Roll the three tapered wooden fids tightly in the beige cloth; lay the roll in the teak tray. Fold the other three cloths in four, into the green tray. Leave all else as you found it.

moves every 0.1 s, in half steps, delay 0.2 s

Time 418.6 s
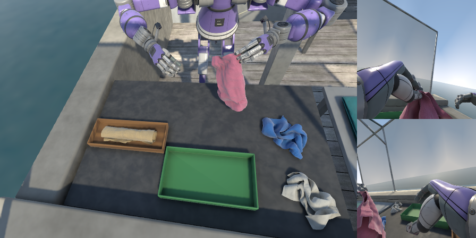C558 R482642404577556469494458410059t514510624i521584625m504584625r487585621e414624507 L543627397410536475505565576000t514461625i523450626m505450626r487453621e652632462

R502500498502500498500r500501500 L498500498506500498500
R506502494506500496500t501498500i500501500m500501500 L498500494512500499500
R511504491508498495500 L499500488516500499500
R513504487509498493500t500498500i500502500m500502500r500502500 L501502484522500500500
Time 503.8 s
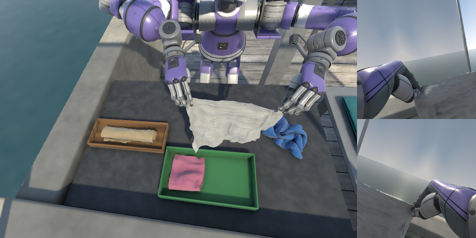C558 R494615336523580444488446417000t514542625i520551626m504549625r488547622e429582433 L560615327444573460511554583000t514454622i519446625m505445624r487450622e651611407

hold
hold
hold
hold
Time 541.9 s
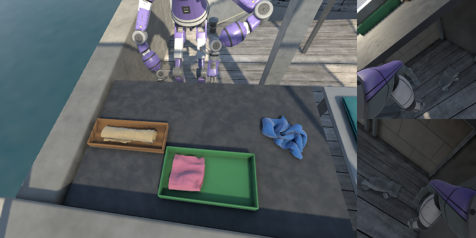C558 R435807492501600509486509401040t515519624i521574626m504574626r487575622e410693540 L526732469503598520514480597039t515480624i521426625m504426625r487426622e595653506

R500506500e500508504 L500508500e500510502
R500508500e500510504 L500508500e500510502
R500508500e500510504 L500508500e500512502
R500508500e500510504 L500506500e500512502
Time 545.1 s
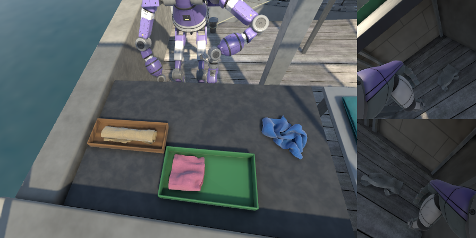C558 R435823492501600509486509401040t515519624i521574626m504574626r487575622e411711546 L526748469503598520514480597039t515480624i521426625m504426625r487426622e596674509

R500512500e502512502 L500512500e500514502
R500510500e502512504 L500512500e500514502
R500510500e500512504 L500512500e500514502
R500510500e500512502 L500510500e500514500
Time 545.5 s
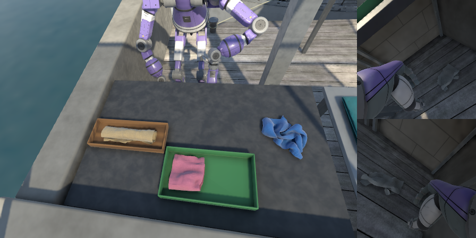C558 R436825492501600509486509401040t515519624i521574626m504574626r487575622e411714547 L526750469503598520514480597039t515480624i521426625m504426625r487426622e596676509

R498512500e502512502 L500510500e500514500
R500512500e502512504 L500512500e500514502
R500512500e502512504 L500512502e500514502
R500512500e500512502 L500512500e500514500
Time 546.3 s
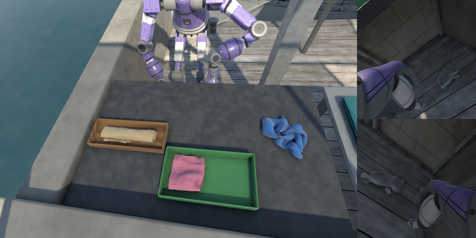C558 R436830492501600509486509401040t515519624i521574626m504574626r487575622e412719548 L526755469503598520514480597039t515480624i521426625m504426625r487426622e596682510

R500512500e502512504 L500512500e500514500
R500512502e500512502 L500512500e500514500
R500512502e500512502 L500510500e500514502
R500510500e502512502 L500510500e500514502
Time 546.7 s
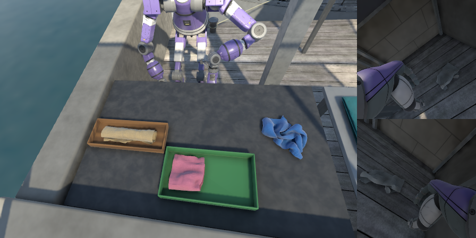C558 R435832492501600509486509401040t515519624i521574626m504574626r487575622e412722549 L526757469503598520514480597039t515480624i521426625m504426625r487426622e596685510

R502512500e502512504 L500512500e500514500
R500512500e502514502 L500512500e500514500
R500512500e500512502 L500512500e500514500
R500510498e500512502 L500512500e500514502
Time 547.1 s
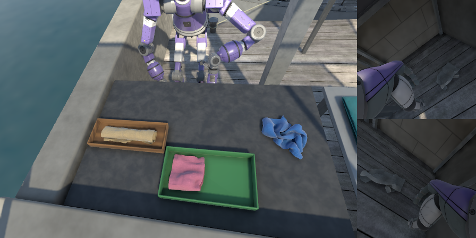C558 R436835492501600509486509401040t515519624i521574626m504574626r487575622e412725549 L526760469503598520514480597039t515480624i521426625m504426625r487426622e596688510

R500510500e502512504 L500512500e500516502
R500510500e502512504 L500510500e500514500
R500512500e502512502 L500510500e500514500
R500512500e500514502 L500510500e500514500
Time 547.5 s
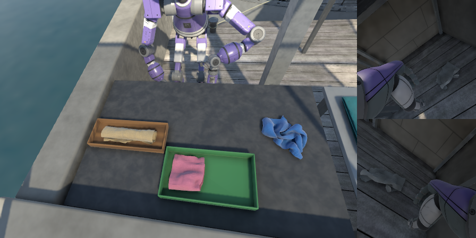C558 R435837492501600509486509401040t515519624i521574626m504574626r487575622e412727550 L526762469503598520514480597039t515480624i521426625m504426625r487426622e596691511

R500512500e500514502 L500512500e500514500
R500512500e500512502 L500512500e500514500
R500510500e502512502 L500512500e500514502
R500510500e502512504 L500512500e500514502
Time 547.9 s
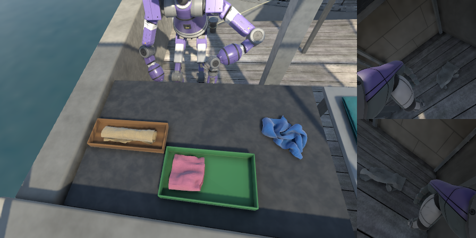C558 R435840492501600509486509401040t515519624i521574626m504574626r487575622e413730550 L526765469503598520514480597039t515480624i521426625m504426625r487426622e597694511

R500512500e502512504 L500512500e500514500
R500512500e502514502 L500510500e500514500
R500510500e500512502 L500510500e500514500
R500510500e500512502 L500510500e500514500
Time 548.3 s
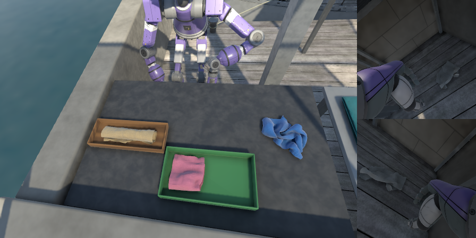C558 R435842492501600509486509401040t515519624i521574626m504574626r487575622e413733551 L526767469503598520514480597039t515480624i521426625m504426625r487426622e597697511

R500510500e500512502 L500510500e500514500
R500510500e502512502 L500510500e500514500
R500510500e502512502 L500512500e500514500
R500512500e502512502 L500512500e500514500
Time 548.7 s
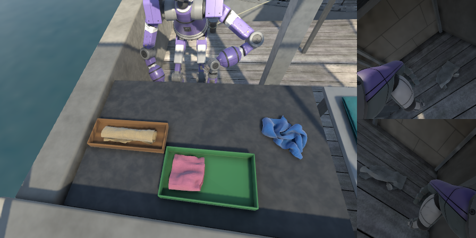C558 R435844492501600509486509401040t515519624i521574626m504574626r487575622e413735551 L526769469503598520514480597039t515480624i521426625m504426625r487426622e597700511

R500510500e502512502 L500510500e500514500
R500510500e500512502 L500510500e500514500
R500510500e500512502 L500510500e500514500
R500510500e502512504 L500510500e500514500
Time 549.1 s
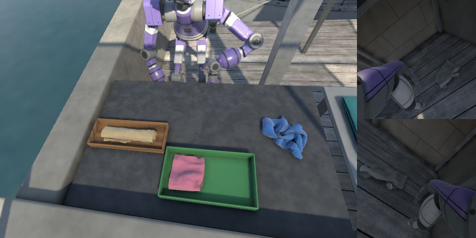C558 R435847492501600509486509401040t515519624i521574626m504574626r487575622e413738552 L526772469503598520514480597039t515480624i521426625m504426625r487426622e597703511

R500510500e502512504 L500510500e500512500
R500510500e502512502 L500510500e500512500
R500510500e500510502 L500510500e500512500
R500510500e500510502 L500510500e500512502
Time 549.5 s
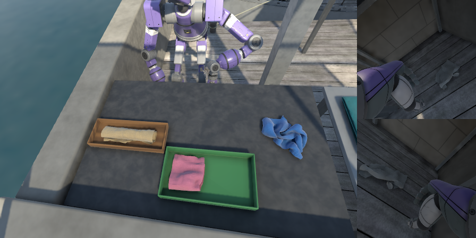C558 R435849492501600509486509401040t515519624i521574626m504574626r487575622e413741552 L526774469503598520514480597039t515480624i521426625m504426625r487426622e597706512

R500510500e500510502 L502510500e500512502
R500510500e502510502 L500510500e500512502
R500508500e502510504 L500508500e500512500
R500508500e500510504 L500508500e500512500
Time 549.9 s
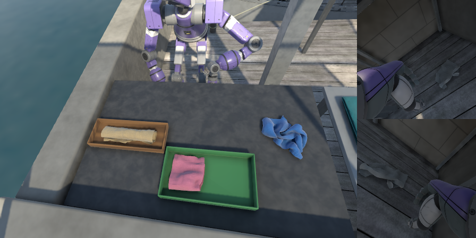C558 R435851492501600509486509401040t515519624i521574626m504574626r487575622e413743553 L526776469503598520514480597039t515480624i521426625m504426625r487426622e597708512

R500508500e500510502 L500508500e500512500
R500510500e500510502 L500510500e500512500
R500510500e502510502 L500510500e500512500
R500508500e502510502 L500508500e500512500
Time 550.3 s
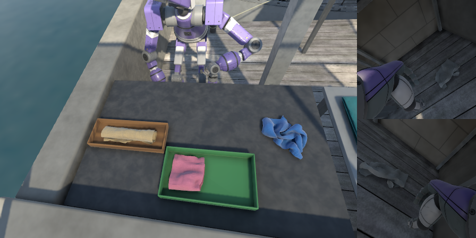C558 R435853492501600509486509401040t515519624i521574626m504574626r487575622e413745553 L526778469503598520514480597039t515480624i521426625m504426625r487426622e597711512

R500508500e502510504 L500508500e500512500
R500508502e502510502 L500508500e500512500
R500508500e500510502 L500508500e500512500
R500508500e500508502 L500508500e500510500
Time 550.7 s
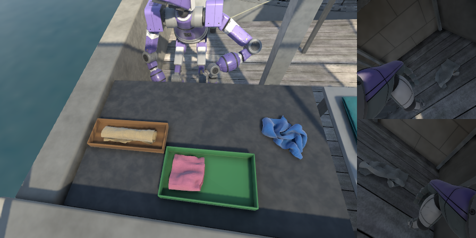C558 R435855492501600509486509401040t515519624i521574626m504574626r487575622e414747554 L526780469503598520514480597039t515480624i521426625m504426625r487426622e597713512

R500508500e502510502 L500508500e500510500
R500508500e502508502 L500508500e500510500
R500508500e502508502 L500508500e500512500
R500506500e502508502 L500506500e500510502
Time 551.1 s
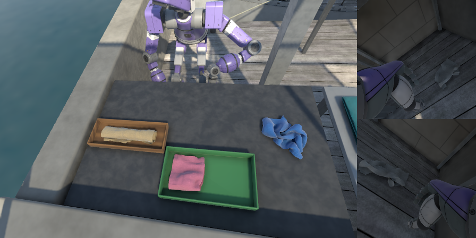C558 R435856492501600509486509401040t515519624i521574626m504574626r487575622e414749554 L526781469503598520514480597039t515480624i521426625m504426625r487426622e597715512

R500506500e502508502 L500506500e500510500
R500506500e502508502 L500508500e500510500
R500506500e500508502 L500508500e500510500
R500506500e502508502 L500506500e500510500
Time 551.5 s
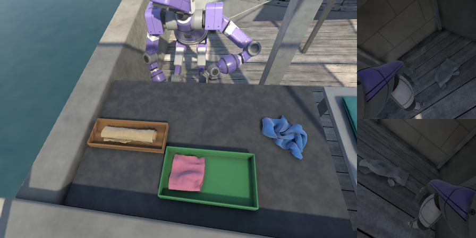C558 R435858492501600509486509401040t515519624i521574626m504574626r487575622e414751555 L526783469503598520514480597039t515480624i521426625m504426625r487426622e597717513

R498508500e502508502 L500506500e500510500
R500506500e502508502 L500506500e500510502
R500506500e502508502 L500506500e500508502
R500506500e502506502 L500504500e500508500
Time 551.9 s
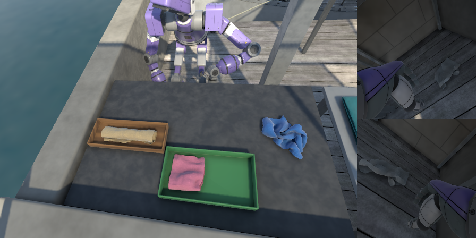C558 R435859492501600509486509401040t515519624i521574626m504574626r487575622e414753555 L526784469503598520514480597039t515480624i521426625m504426625r487426622e597719513

R500506500e502506502 L500506500e500508500
R500506500e502506502 L500506502e500508500
Re502506502 L500504500e500508502
R500504500 L500504500e500508502
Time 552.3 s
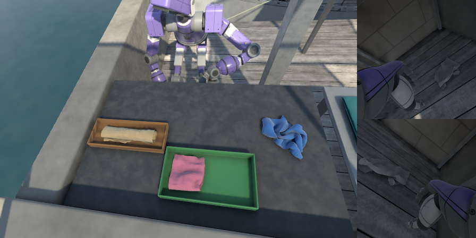C558 R435860492501600509486509401040t515519624i521574626m504574626r487575622e414754556 L526785469503598520514480597039t515480624i521426625m504426625r487426622e597721513

R500504500 L500506500e498508500
R500504500 L500506500e500506500
R500504500 L500504500e500506500
R500504500 L500504500e500506502
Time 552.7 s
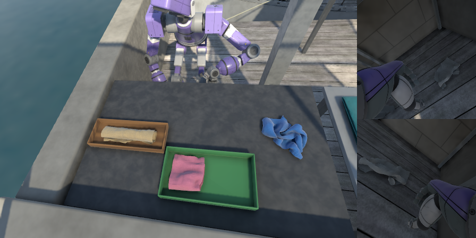C558 R435861492501600509486509401040t515519624i521574626m504574626r487575622e414755556 L526786469503598520514480597039t515480624i521426625m504426625r487426622e597723513

R500504500 Le498506502
R500504500 L500504500
R500504500e508506507
Re506508506 L500504500
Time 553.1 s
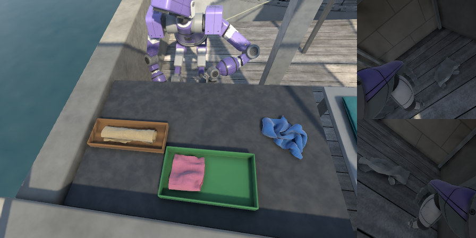C558 R435862492501600509486509401040t515519624i521574626m504574626r487575622e414756556 L526787469503598520514480597039t515480624i521426625m504426625r487426622e597724514

R502504500
L500502500
R500502500 Le498508504
R500502500 L500504500
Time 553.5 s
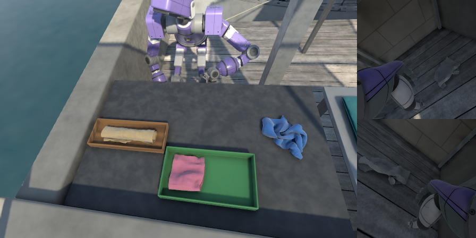C558 R435863492501600509486509401040t515519624i521574626m504574626r487575622e415757557 L526788469503598520514480597039t515480624i521426625m504426625r487426622e597725514

hold
R500502500e506504506
L500502500
hold
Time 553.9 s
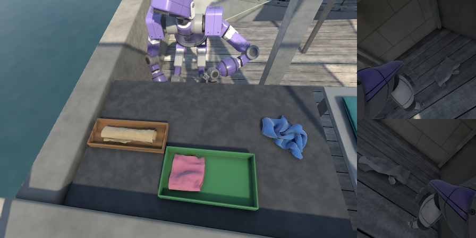C558 R435863492501600509486509401040t515519624i521574626m504574626r487575622e415758557 L526788469503598520514480597039t515480624i521426625m504426625r487426622e597726514

R498500498 Le498508504
hold
R500502500
hold
